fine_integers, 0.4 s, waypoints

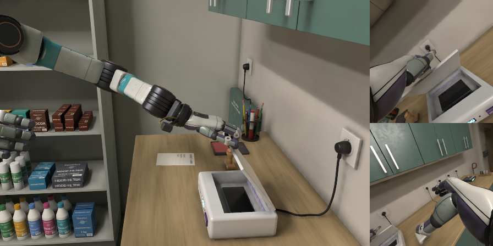R 463 37 402, 39 83 -39, 92 -30 27, 93, tips 15 -10 122, 21 103 119, 4 105 123, -13 105 119, -28 101 98. L 524 514 197, 28 23 -93, -71 -60 -36, 0, tips 64 -96 80, 23 -89 109, 5 -93 116, -13 -87 111, -33 -76 96. Camera 971 -171 592, -60 72 -35, 76 64 0
46255,3673,40167,-17363,-15109,-13909,9310,1483,-972,12204,2128,10338,11906,394,10506,12291,-1256,10535,11947,-2837,10149,9843,52449,51419,19699,-25318,11850,-2257,0,6383,-9580,8013,2300,-8923,10933,480,-9303,11554,-1331,-8734,11114,-3319,-7650,9595

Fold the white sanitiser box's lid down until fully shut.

46260,3686,40171,-17364,-15112,-13907,9310,1481,-970,12204,2128,10337,11907,393,10506,12291,-1256,10535,11947,-2838,10148,9843,48545,47498,13198,-25470,11922,-2161,0,6393,-9571,8016,2280,-8879,10908,484,-9306,11549,-1326,-8716,11113,-3323,-7645,9599
